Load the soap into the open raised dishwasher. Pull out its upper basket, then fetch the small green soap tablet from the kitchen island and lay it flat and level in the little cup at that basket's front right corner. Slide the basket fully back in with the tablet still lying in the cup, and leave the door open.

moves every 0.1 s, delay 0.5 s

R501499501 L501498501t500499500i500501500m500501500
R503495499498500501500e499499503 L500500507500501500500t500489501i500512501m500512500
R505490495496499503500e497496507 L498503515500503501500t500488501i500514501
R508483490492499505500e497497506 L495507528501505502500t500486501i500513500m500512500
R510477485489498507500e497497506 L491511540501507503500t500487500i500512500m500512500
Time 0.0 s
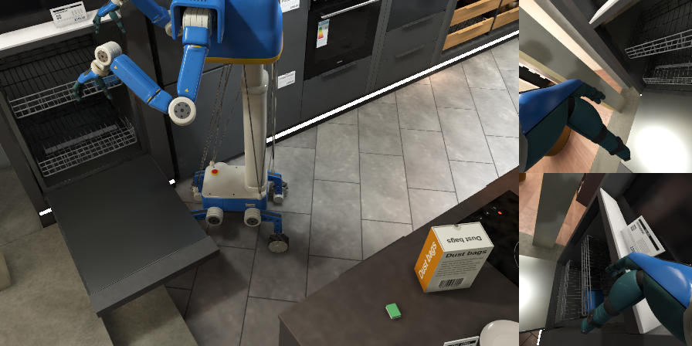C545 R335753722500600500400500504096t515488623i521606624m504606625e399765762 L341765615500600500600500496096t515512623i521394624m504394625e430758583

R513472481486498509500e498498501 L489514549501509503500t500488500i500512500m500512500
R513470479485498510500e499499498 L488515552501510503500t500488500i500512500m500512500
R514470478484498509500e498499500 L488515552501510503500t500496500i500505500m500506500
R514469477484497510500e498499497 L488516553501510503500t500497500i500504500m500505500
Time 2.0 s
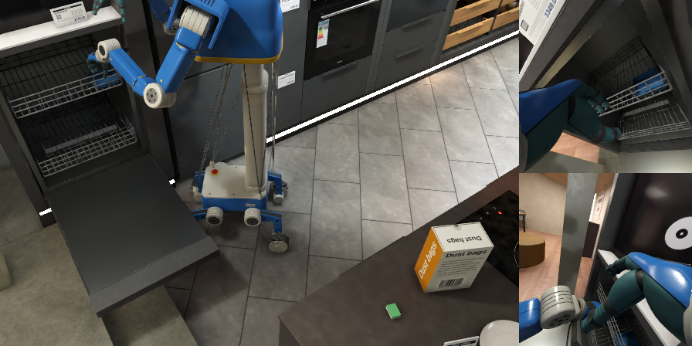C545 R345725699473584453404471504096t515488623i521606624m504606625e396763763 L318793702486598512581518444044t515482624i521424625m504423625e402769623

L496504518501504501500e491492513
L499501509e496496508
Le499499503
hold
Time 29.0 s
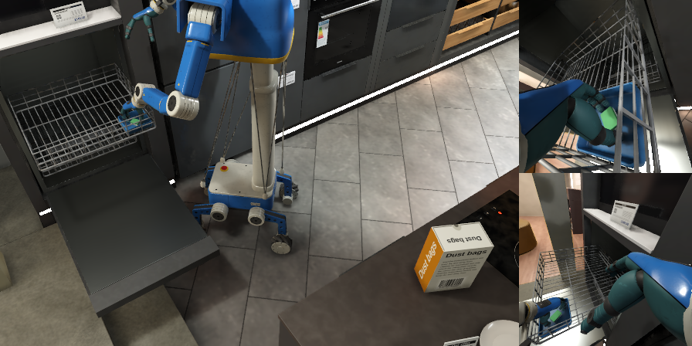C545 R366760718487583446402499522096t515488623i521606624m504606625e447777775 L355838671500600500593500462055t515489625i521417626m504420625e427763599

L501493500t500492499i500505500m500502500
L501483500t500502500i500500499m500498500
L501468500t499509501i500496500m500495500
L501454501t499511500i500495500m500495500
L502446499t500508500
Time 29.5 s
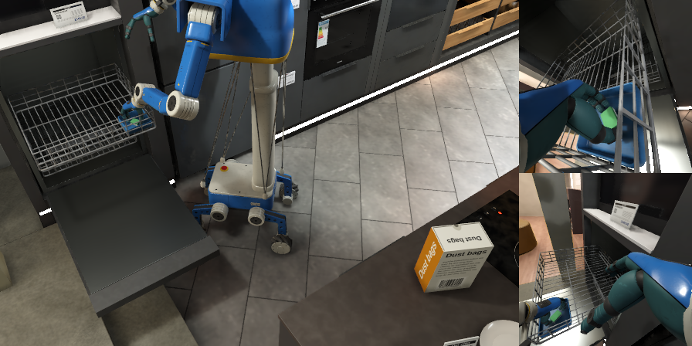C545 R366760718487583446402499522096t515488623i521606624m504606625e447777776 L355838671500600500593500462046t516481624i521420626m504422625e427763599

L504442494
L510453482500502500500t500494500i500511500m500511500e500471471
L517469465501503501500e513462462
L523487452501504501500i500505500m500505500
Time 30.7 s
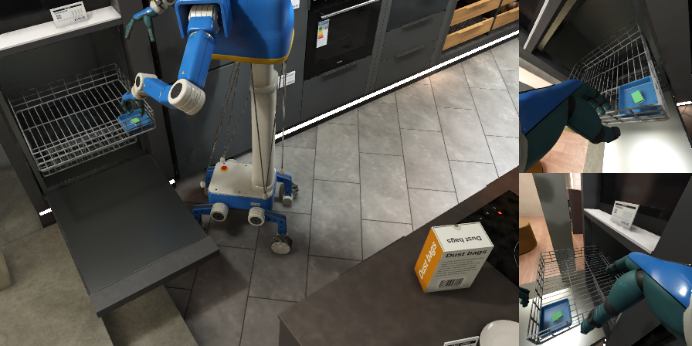C545 R367760718487583446402499522096t515488623i521606624m504606625e447778775 L368811643498600502589503455036t515480624i521429625m504429625e440732571

L490500519
L487498523500501501500t500502500i500498500m500499500
L481498531501502501500
L476498540501503502500i500497500
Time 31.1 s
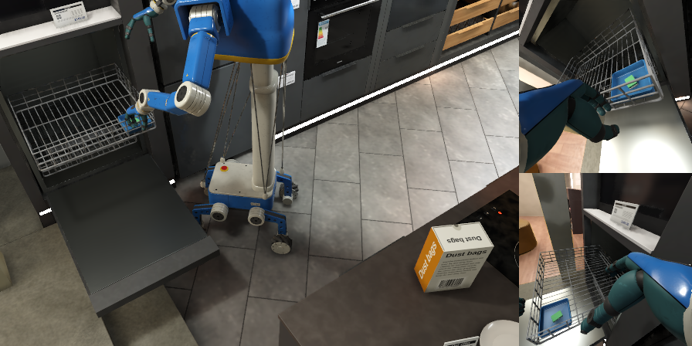C545 R366760718487583446402499522096t515488623i521606624m504606625e447778775 L368822641497600502589503454032t515477624i521431625m504430625e442737573

L471498547501504502500i500496500
L469498551501505502500
L469498552501505502500
L469497552501505502500i501496501e463516535
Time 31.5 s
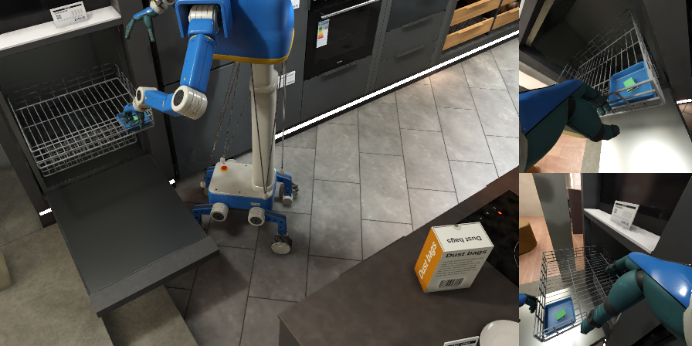C545 R367760718487583446402499522096t515488623i521606624m504606625e447778776 L363823649497600502588504454032t515477624i521431625m504429625e438744578

L470497551501505502500e464512536
L470498550502505503500e465510538
L470498551502504503500
L470498550501504502500
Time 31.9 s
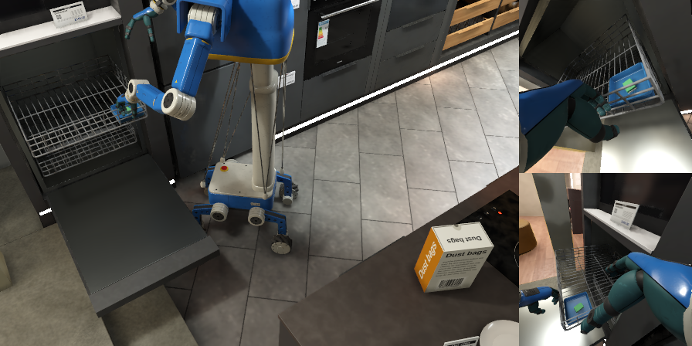C545 R366760718487583446402499522096t515488623i521606624m504606625e447778775 L351823667494600504586507449032t515477624i520431625m504429625e426754588

L469498551501505502500i501498500
L469498550501505502500
L470498550501505503500
L470498550502504503500
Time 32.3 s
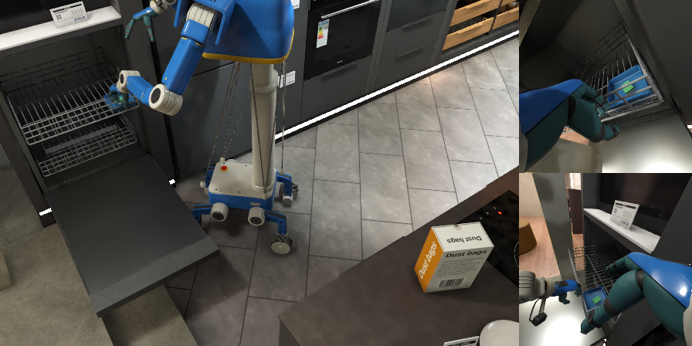C545 R366760718487583446402499522096t515488623i521606624m504606625e447777776 L338823687492599507582511443033t515477624i521429626m504429625e412759603

L471498549502504502500
L474498544501504502500i500499500
L479498536500503502500
L485498526500502501500m500498500
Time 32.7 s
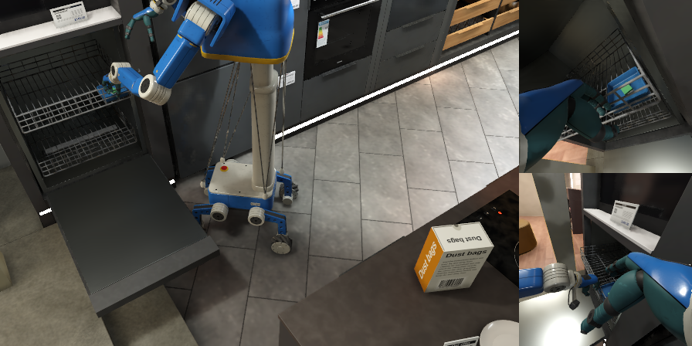C545 R366760718487583446402499522096t515488623i521606624m504606625e447778775 L325823707490599509578513439033t515477624i522428625m504430625e399761620

L489498518i500501500m501498501
L491498514
L493499512
L494499512i499498500m500494501
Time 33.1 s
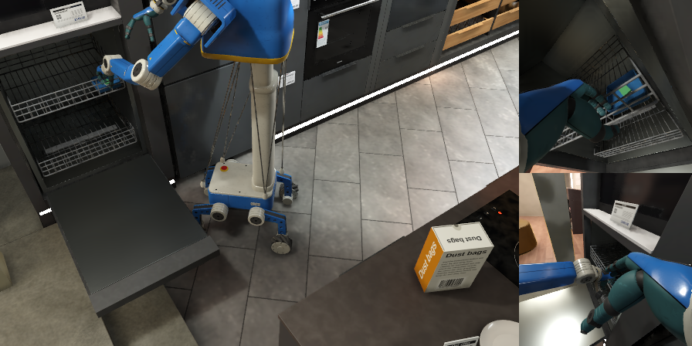C545 R366760718487583446402499522096t515488623i521606624m504606625e447778775 L313823726488599511574517435033t515477624i522428625m504430625e389757641

Lm500490502
Li500493501m500487503
Li500490502m500485504
Li500489502m500483504
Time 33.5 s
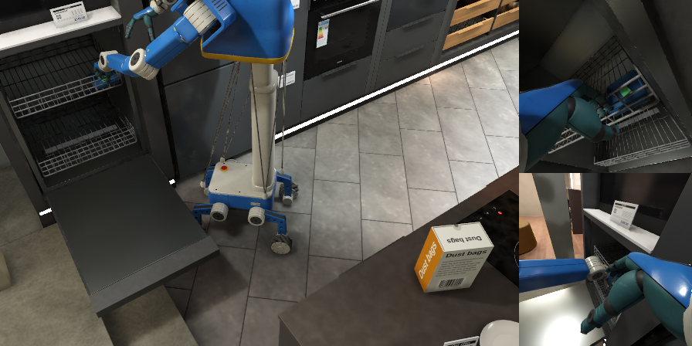C545 R367760718487583446402499522096t515488623i521606624m504606625e447778775 L309823733487599511573517434029t515477624i522432625m504435624e385752652

L497499507t500504500i500483501m500476503
L499496501t500516501i500469500m500466502
L501491493t500517500i500464498m500463501
L503484483i500465496m500464499
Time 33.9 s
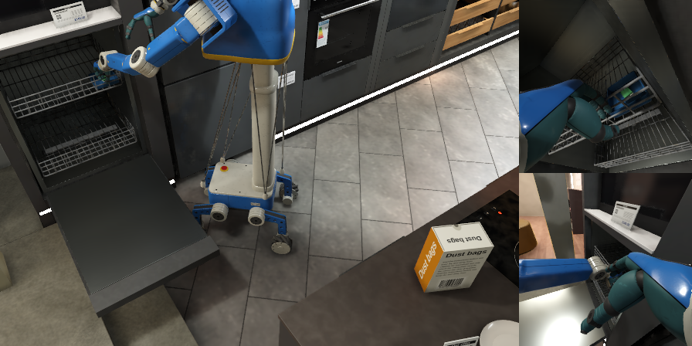C545 R367759717487583446402498522096t515488623i521606624m504606625e447777775 L308823733487598512573518434025t515477624i521436624m504439623e384751656

L506480472i501474495m500466496e501499455
L510477461t500502500m500484496e503498446
L515476453i501501500m500507500e507496443
L517475451500500500500i500515503m500518503e510495446
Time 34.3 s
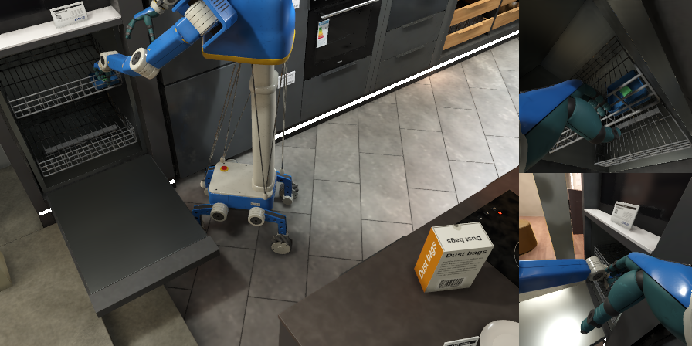C545 R367759718487583446402498522096t515488623i521606624m504606625e447778776 L309823731487598512573518434046t515486625i521424626m504427625e385752654

L515475452i500517504m500518503e510491450
L513478456i500512502e510489455
L511481462
L509486472
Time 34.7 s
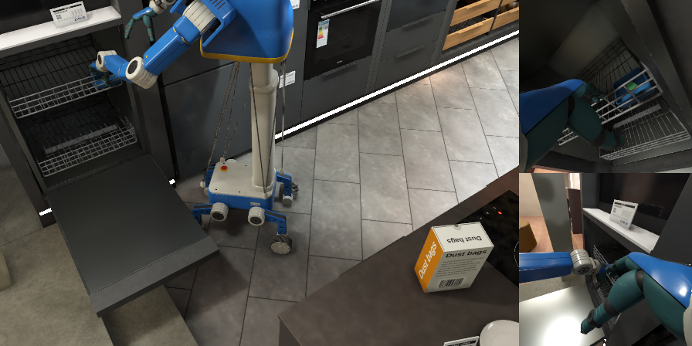C545 R366760719487583445402499522096t515488623i521606624m504606625e447778776 L312814718487599512573517434086t515495624i521394622m504393622e386753632

L506489481
L504494491
L502497497
hold
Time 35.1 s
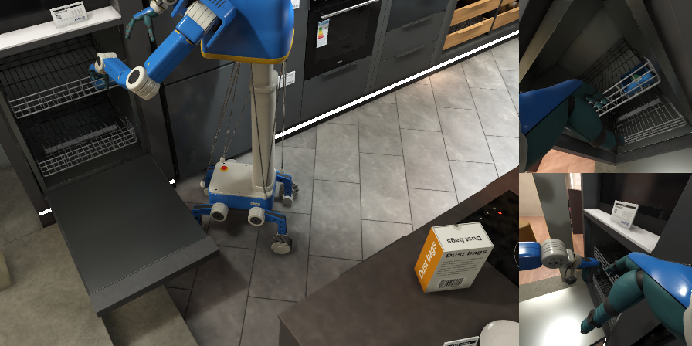C545 R367760718487583446402499522096t515488623i521606624m504606625e447778775 L317806701487598512573518434069t515495624i521411625m504411625e390750616

hold
hold
hold
L501498501
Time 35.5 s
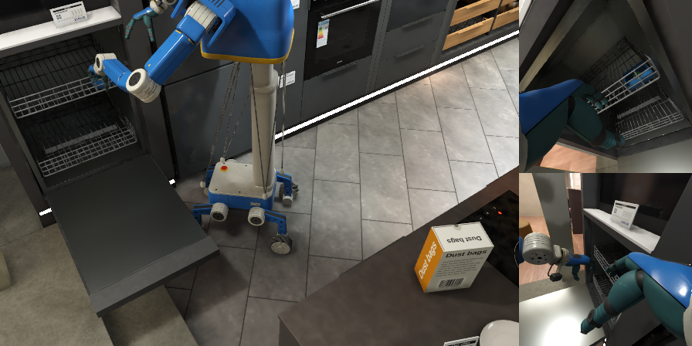C545 R366760718487583446402499522096t515488623i521606624m504606625e447778775 L319803694487598512573518434069t515495624i521412625m504411625e393747607

hold
hold
hold
hold
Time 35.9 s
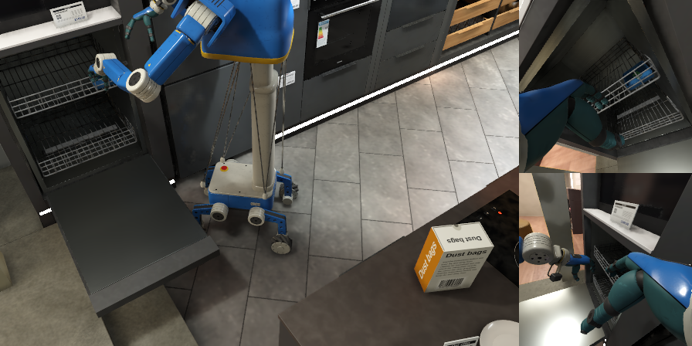C545 R366760718487583446402499522096t515488623i521606624m504606625e447778775 L319803694487598512573517434069t515495624i521412625m504411625e393747607

hold
hold
hold
hold
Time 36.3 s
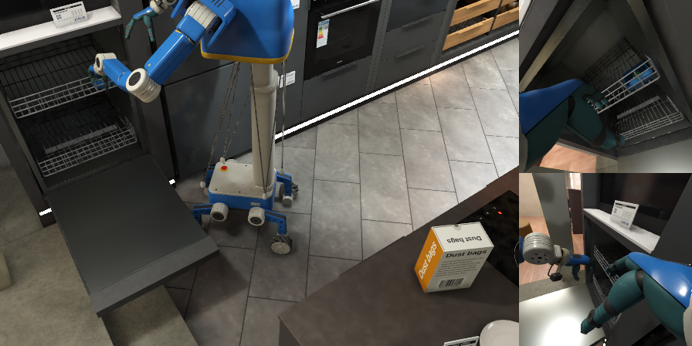C545 R366760718487583446402499522096t515488623i521606624m504606625e447778775 L319803694487598512573517434069t515495624i521412625m504411625e393747607

done
